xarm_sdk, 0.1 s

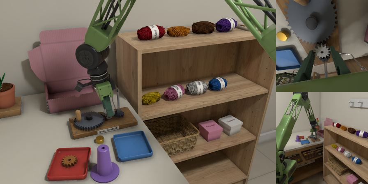R 796 -134 47, -12 -11 -99, 66 -75 0, 46. Base. Camera 408 573 531, 32 -84 -45, -94 -35 -1
arm.set_servo_cartesian([796.2, -133.8, 47.4, -180.0, 9.3, 41.6])
arm.set_gripper_position(375)
base.move(0.0, 0.0, 0.0)

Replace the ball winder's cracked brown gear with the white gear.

arm.set_servo_cartesian([795.9, -132.8, 44.4, -180.0, 9.3, 41.6])
arm.set_gripper_position(299)
base.move(0.0, -0.1, 0.0)
